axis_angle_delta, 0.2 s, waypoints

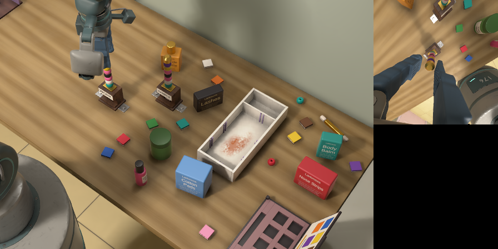R 443 108 168, 1 0 -100, -79 -61 -1, 31. Base. Camera -119 -652 1176, 44 39 -81, 66 -75 0

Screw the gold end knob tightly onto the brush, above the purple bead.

position: 0.6 -0.5 0.0; rotation: 0.00 0.00 1.00 29.0
base: 0.0 0.0 0.0
